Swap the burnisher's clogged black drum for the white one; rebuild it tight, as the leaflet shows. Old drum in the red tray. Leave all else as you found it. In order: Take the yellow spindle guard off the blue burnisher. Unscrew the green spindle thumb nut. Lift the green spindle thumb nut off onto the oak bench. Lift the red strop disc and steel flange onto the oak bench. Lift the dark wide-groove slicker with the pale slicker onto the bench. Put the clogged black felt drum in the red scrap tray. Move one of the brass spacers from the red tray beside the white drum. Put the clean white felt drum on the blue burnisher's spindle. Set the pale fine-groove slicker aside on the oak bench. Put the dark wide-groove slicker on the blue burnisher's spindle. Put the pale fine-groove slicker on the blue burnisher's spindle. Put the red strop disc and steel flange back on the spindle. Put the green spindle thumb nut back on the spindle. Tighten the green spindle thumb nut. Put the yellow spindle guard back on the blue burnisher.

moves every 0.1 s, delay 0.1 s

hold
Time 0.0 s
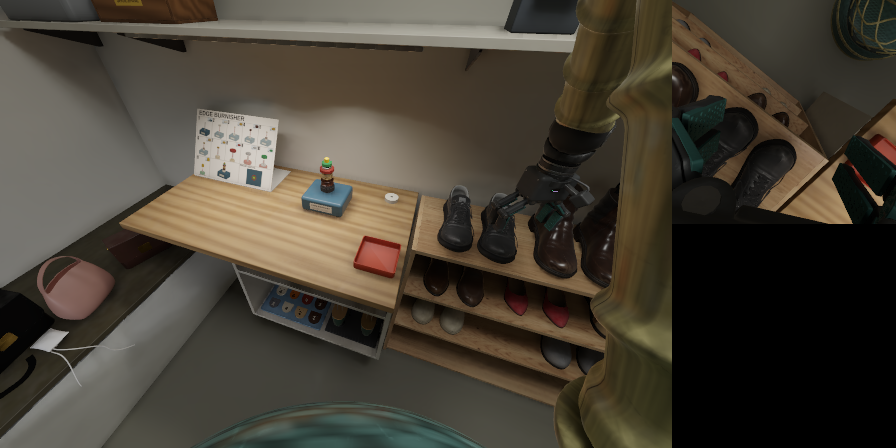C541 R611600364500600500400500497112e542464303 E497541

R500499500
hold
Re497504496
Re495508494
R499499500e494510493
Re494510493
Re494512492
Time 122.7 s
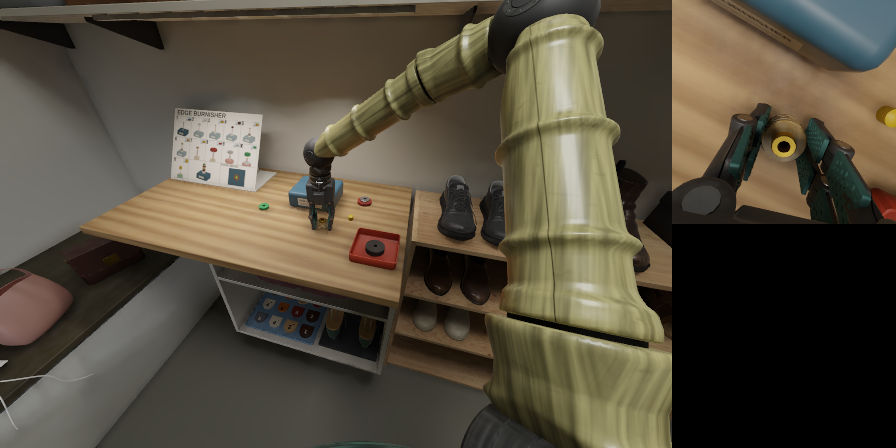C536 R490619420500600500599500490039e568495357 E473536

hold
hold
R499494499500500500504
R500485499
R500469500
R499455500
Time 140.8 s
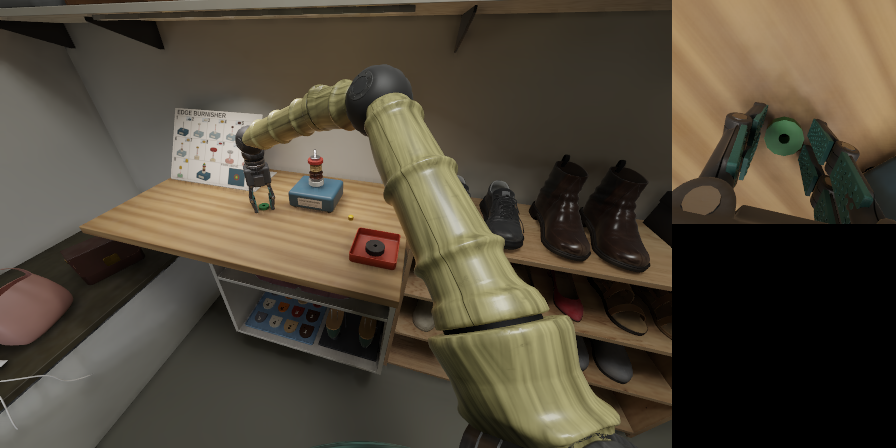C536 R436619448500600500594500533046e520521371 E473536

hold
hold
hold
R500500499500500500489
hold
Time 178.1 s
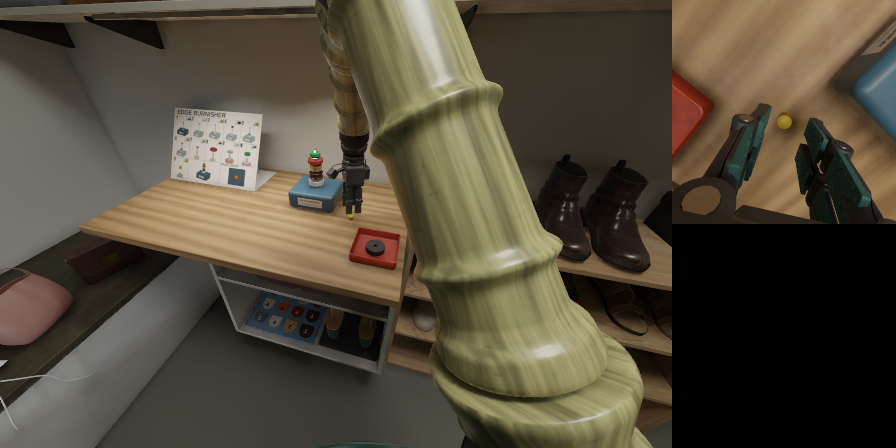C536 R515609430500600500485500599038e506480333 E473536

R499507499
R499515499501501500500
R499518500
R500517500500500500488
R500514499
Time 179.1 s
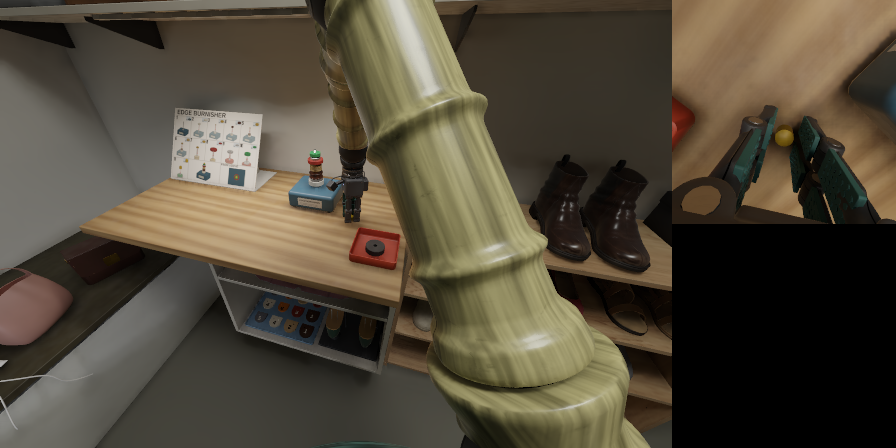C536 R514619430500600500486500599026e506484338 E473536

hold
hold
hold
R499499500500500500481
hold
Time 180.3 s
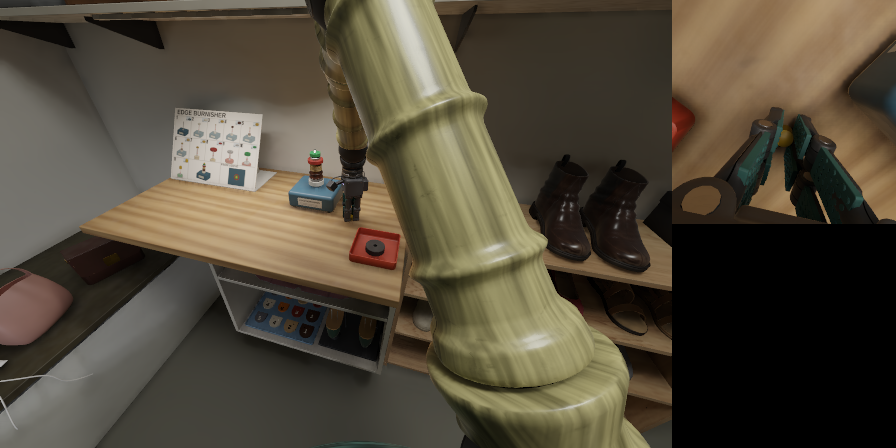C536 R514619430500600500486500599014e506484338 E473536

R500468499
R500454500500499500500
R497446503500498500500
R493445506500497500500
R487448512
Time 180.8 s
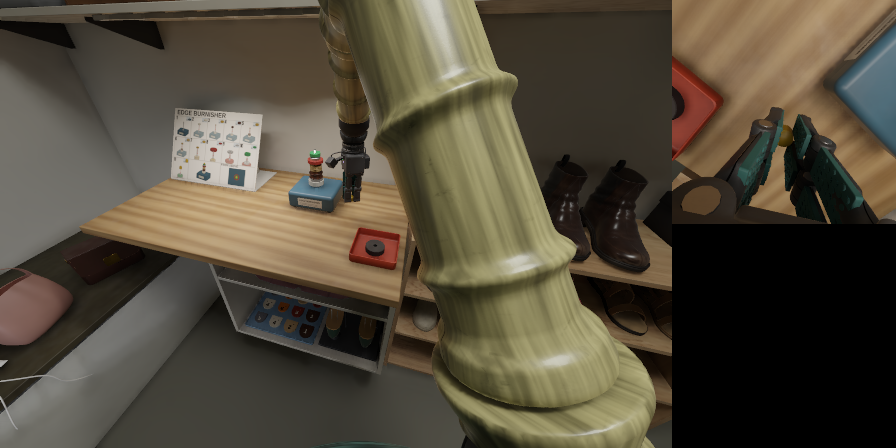C536 R513597431500600500484500599013e506477329 E473536

R482448517500498500500
R480451519500497500500
R479453521500497500500
R474459526500497500500
R468469532500497500500
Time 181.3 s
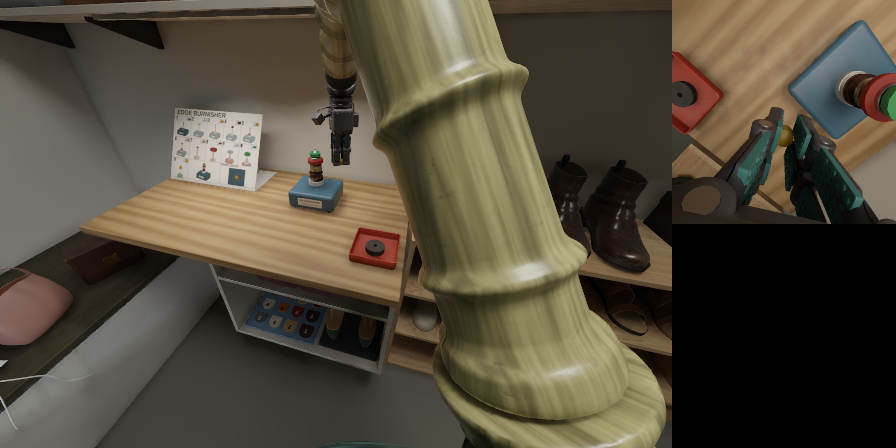C536 R504570441500600500479500598013e505475325 E473536

R463486537
R462499538500498500500
R468506532
R476506523
R487503512501499501500
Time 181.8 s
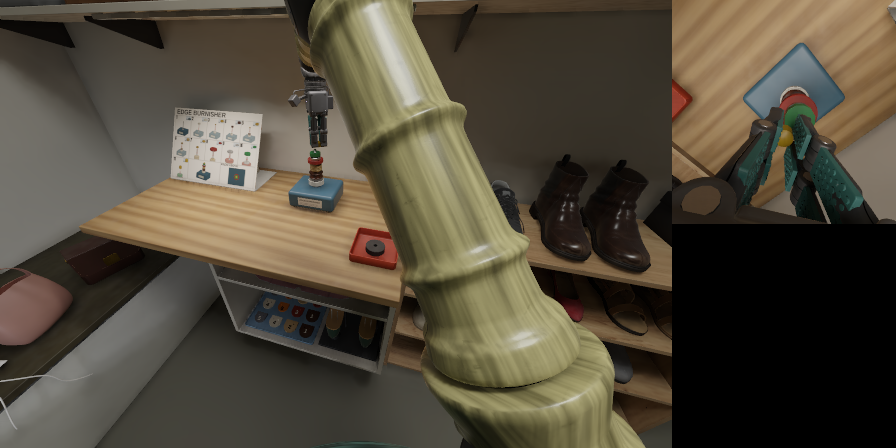C536 R486565458501600500476501597013e501487339 E473536

hold
hold
hold
hold
hold
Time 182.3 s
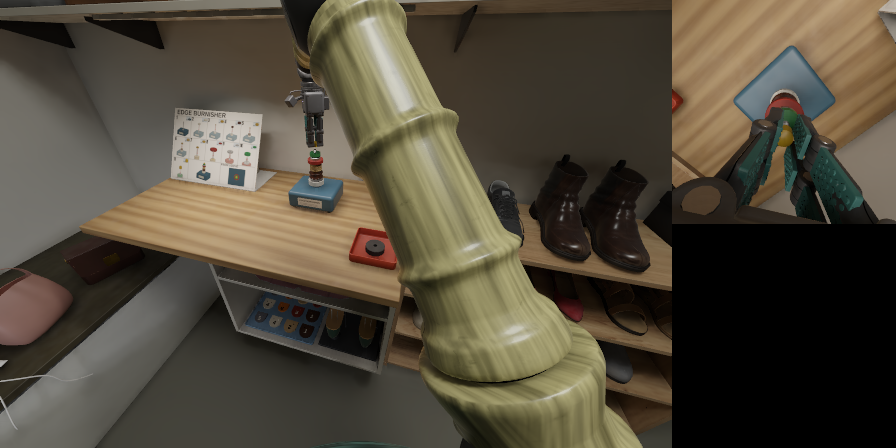C536 R484565460500600501475499597013e500490342 E473536

R500504501
R500508501
R500509501
R500507500
hold
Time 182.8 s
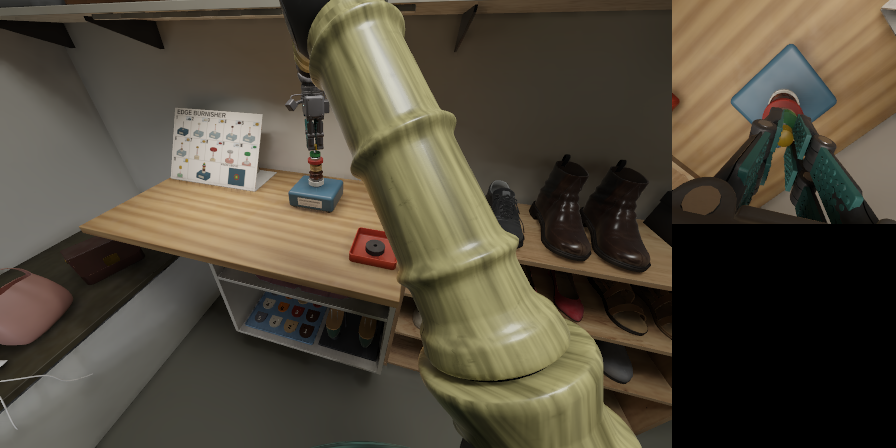C536 R484568461500600501475499597014e500491342 E473536

R500503500
hold
R500500500
R500501500
R500505500
R500509500
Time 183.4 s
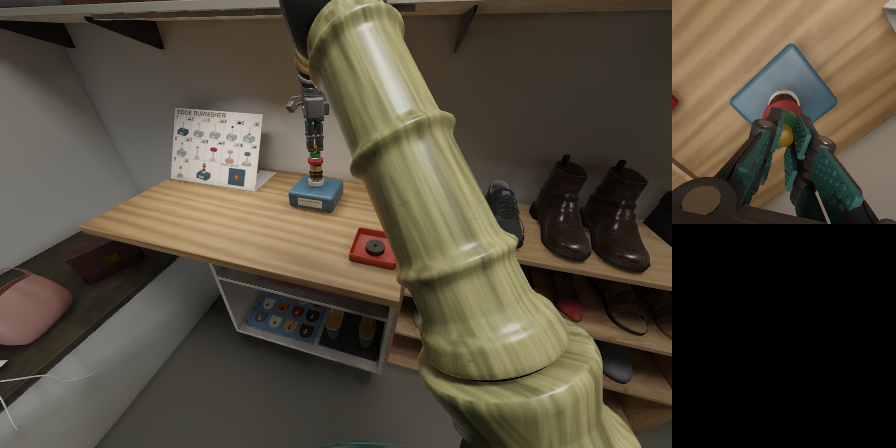C536 R484569461500600500475500597013e500491343 E473536

R500511500
R500514500
R500515501
hold
hold
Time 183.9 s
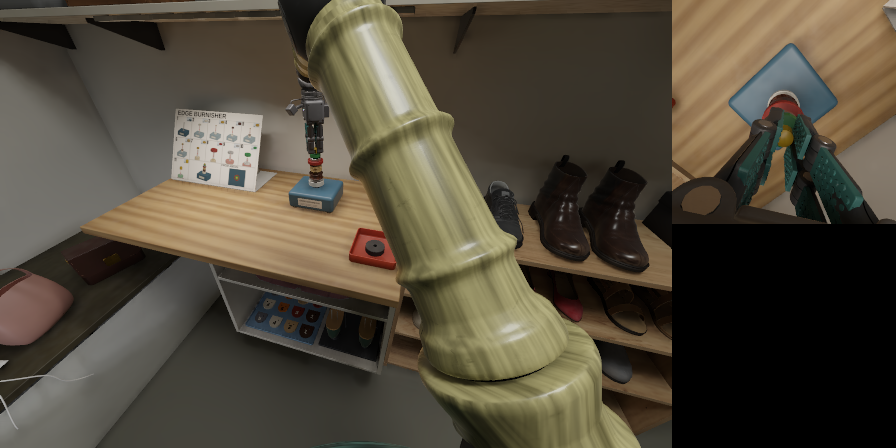C535 R484571461500600501475499597013e500492343 E473536

R500511501
R500506501
R500502501
R500498500
hold
hold
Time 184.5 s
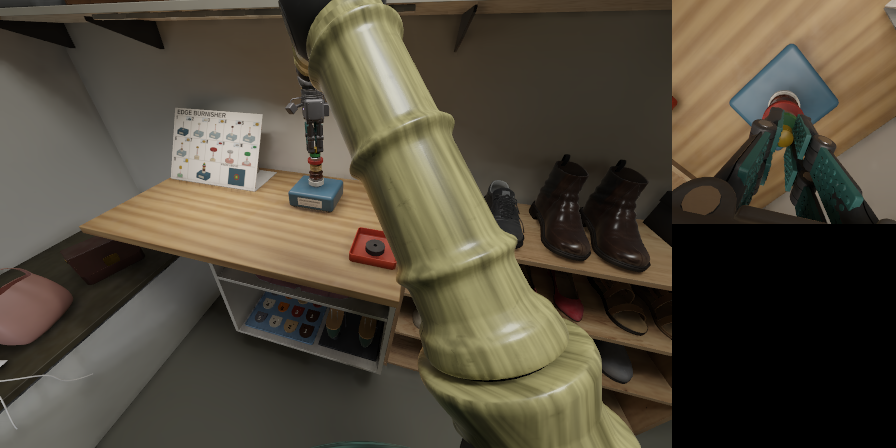C536 R484570461500600500475500597013e500491343 E473536

R500499500500500500527
hold
hold
R500498500500500500540
R500488499500500500540
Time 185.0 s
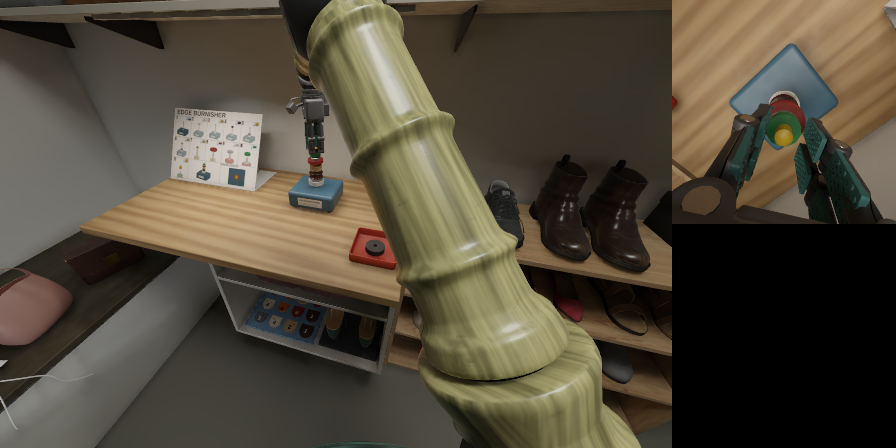C536 R484570461500600500475500597041e500491343 E473536

R499477496500500500540
R496478484500500500536
R492486471
R488493458
R486497450
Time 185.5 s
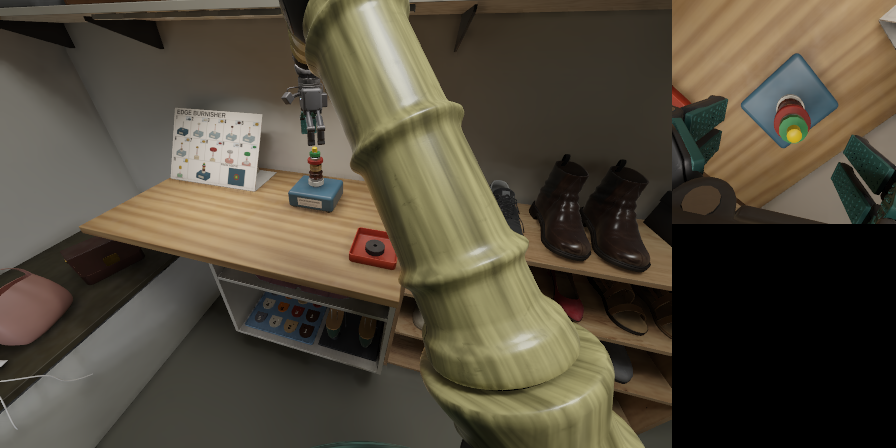C536 R482562454500600500475500597112e499486336 E473536

R486499447
R486500449
R489500459
R492500470
R496500485e502494489
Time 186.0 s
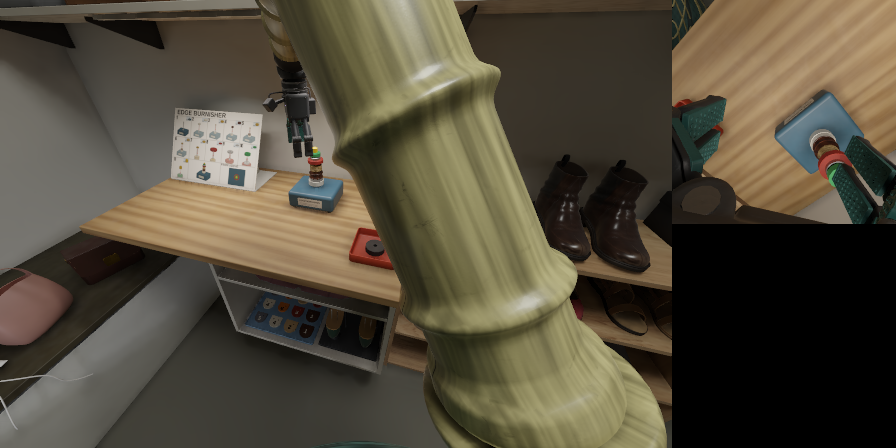C536 R475562429500600501475499597112e493473313 E473536

Re504497499
hold
hold
R499500499
hold
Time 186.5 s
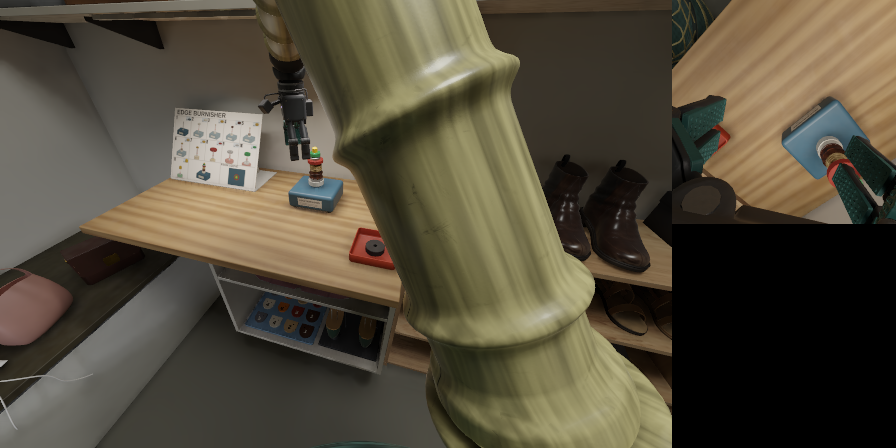C536 R474562425500600500475500597112e493472310 E473536

hold
hold
R499500499
hold
hold
hold
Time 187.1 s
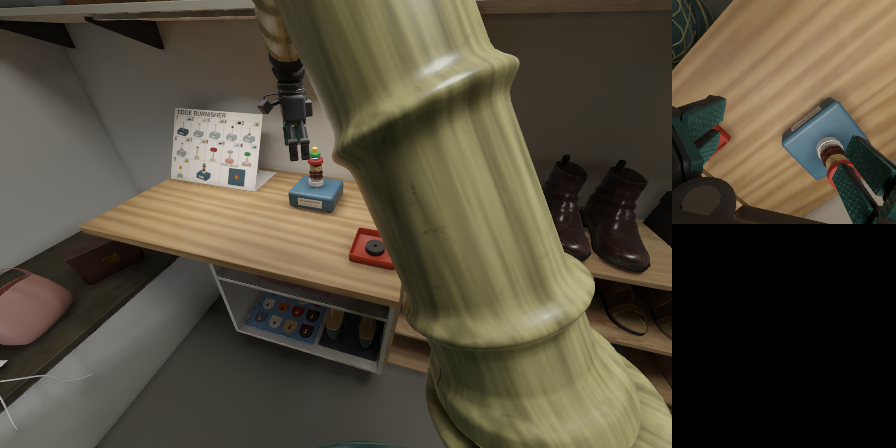C536 R474562424500600500475500597112e493472310 E473536

hold
hold
hold
hold
hold
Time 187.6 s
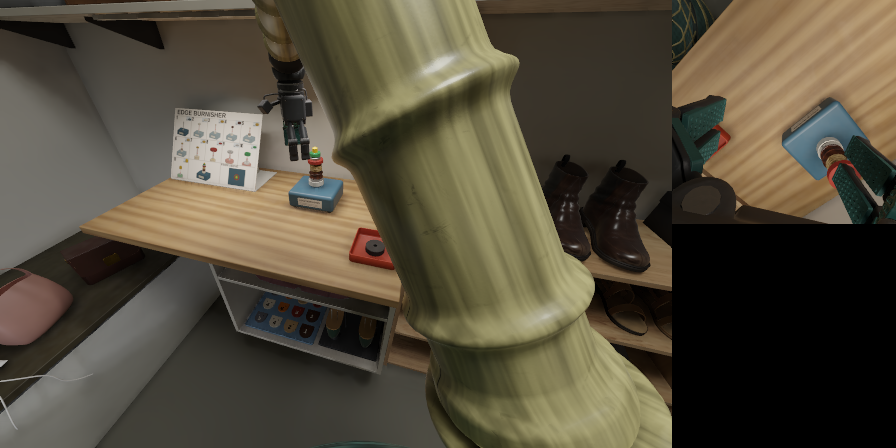C536 R474562424500600500475500597112e493472310 E473536

R500500500
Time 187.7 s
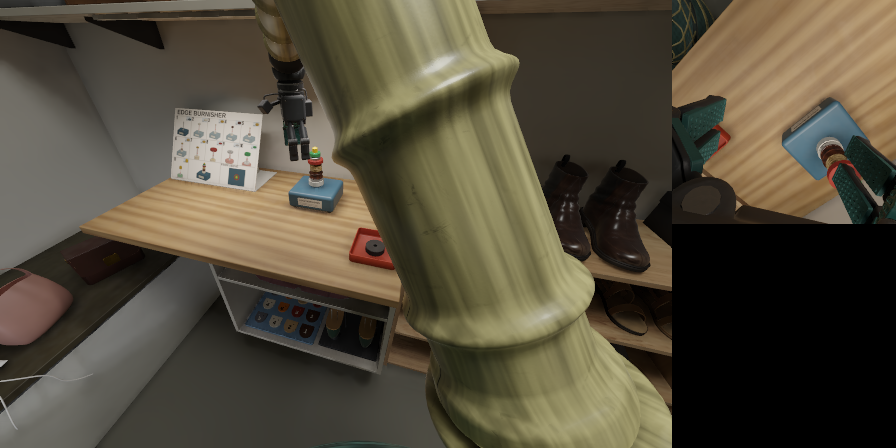C536 R474562424500600500475500597112e493472310 E473536

done
